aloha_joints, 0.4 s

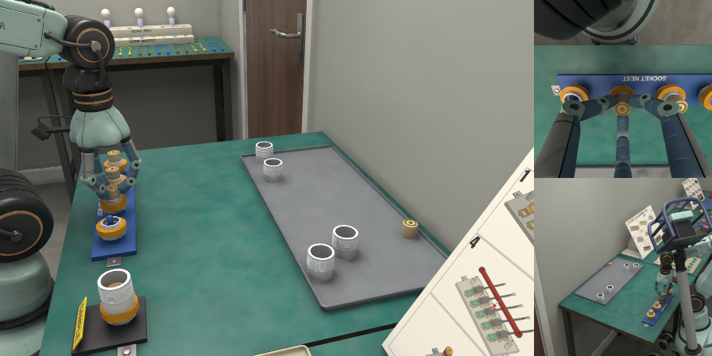R joints -26 -46 142 -6 71 -33, 147 47 68, 0 0 -100, 50 87 0, 23, tips 0 -20 146, 16 9 146, -18 10 146. Torso joints 23. Base. Camera 237 -691 444, 23 86 -46, 97 -26 0
[-0.451, -0.801, 2.485, -0.107, 1.238, -0.578, 0.16, 0.000, -0.020, 0.146, 0.016, 0.009, 0.146, -0.018, 0.010, 0.146, 0.023, 0.000, 0.000, 0.000]

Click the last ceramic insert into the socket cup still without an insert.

[-0.290, -0.743, 2.364, -0.067, 1.284, -0.686, 0.27, 0.000, -0.027, 0.146, 0.024, 0.013, 0.146, -0.024, 0.014, 0.146, 0.023, 0.000, 0.000, 0.000]
